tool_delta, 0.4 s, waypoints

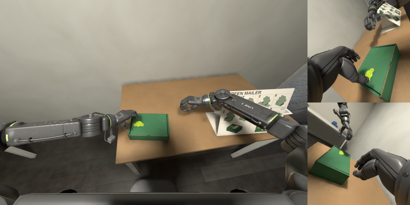R 175 482 366, -48 87 0, -86 -47 20, 9, tips 12 29 104, 18 50 105, 4 50 105, -10 51 102, -23 52 92. L -115 479 278, 26 95 18, -62 31 -72, 58, tips 13 -4 105, 18 -75 105, 3 -75 105, -11 -75 102, -23 -75 92. Base. Head 0 49. Camera 663, 0 75 66, 100 0 0

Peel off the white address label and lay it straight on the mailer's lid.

R505526504490480518501t500500500i500500500m500500500 L500500501500500500499t499500499i500500500m500500500r500500500l500499499 B500500500
